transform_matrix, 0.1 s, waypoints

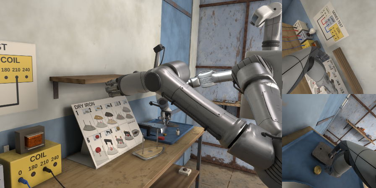R 726 -219 22, 0 0 -100, 19 -98 0, 12, tips 17 38 131, 16 84 134, 7 49 68, -11 47 60. L 412 515 391, 81 -59 -8, -54 -78 31, 104, tips 9 10 133, 25 -112 135, 6 -113 135, -11 -113 131. Base. Camera -141 1058 448, 65 -75 -13, -75 -66 3
right matrix: 0.983 0.185 -0.002 0.726 0.185 -0.983 -0.004 -0.219 -0.003 0.003 -1.000 0.022; gripper: 0.012; thumb: 0.017 0.038 0.131; index: 0.016 0.084 0.134; middle: 0.007 0.049 0.068; ring: -0.011 0.047 0.060
left matrix: 0.240 -0.540 0.807 0.412 0.208 -0.783 -0.586 0.515 0.948 0.308 -0.076 0.391; gripper: 0.104; thumb: 0.009 0.010 0.133; index: 0.025 -0.112 0.135; middle: 0.006 -0.113 0.135; ring: -0.011 -0.113 0.131
base: 0.000 0.000 0.000

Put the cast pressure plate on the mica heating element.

right matrix: 0.981 0.194 -0.001 0.726 0.194 -0.981 -0.002 -0.221 -0.001 0.002 -1.000 0.036; gripper: 0.019; thumb: 0.015 0.029 0.135; index: 0.016 0.082 0.136; middle: 0.007 0.047 0.081; ring: -0.011 0.043 0.071
left matrix: 0.239 -0.541 0.807 0.413 0.206 -0.783 -0.586 0.514 0.949 0.307 -0.076 0.391
